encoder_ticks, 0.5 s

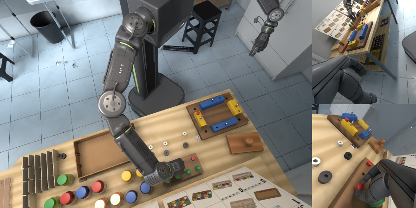R joints 67 66 -93 59 137 -56 -90, 505 -450 28, 0 0 -100, 48 88 0, 6, tips 13 24 104, 13 49 105, 6 37 57, -8 34 51, -17 33 46. L joints 87 74 -112 85 132 -54 -86, 459 380 75, 0 1 -100, -25 97 1, 50, tips 13 -8 105, 20 -71 105, 5 -70 106, -8 -34 55, -18 -33 50. Torso joints 675. Base. Camera 497 -561 845, -29 33 -90, 76 65 -1
2805,2795,987,2720,3604,1405,1020,6,13,24,104,13,49,105,6,37,57,-8,34,51,-17,33,46,3036,2892,771,3020,3554,1430,1070,50,13,-8,105,20,-71,105,5,-70,106,-8,-34,55,-18,-33,50,675,0,0,2048

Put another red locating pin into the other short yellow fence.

2948,2852,947,2928,3487,1432,1248,0,14,36,100,15,37,101,6,37,54,-8,35,48,-18,34,43,3036,2891,771,3019,3554,1430,1070,51,13,-8,105,20,-70,105,5,-70,106,-8,-34,55,-17,-33,50,675,0,0,2048
